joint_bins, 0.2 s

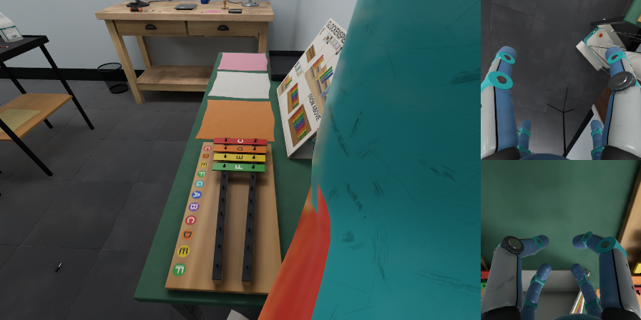R joints 3 95 -76 131 27 -40 88, 102 -450 89, 0 -1 -100, 95 -30 1, 43, tips 0 -28 123, 28 0 123, 0 28 123, -28 0 123. L joints 85 58 -52 88 -82 111 -40, 485 271 509, -1 -1 -100, 0 -100 1, 126, tips 0 73 123, 73 0 123, 0 -73 123, -73 0 123. Torso joints 647. Base. Head -60 45. Camera 116 -71 424, 35 -61 -71, -87 -50 0

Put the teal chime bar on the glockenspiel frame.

102 130 128 129 90 136 151 88 128 128 128 128 128 128 128 128 128 128 128 128 128 128 128 128 128 128 128 255 128 128 128 128 128 128 128 128 128 128 128 128 128 128 128 128 128 128
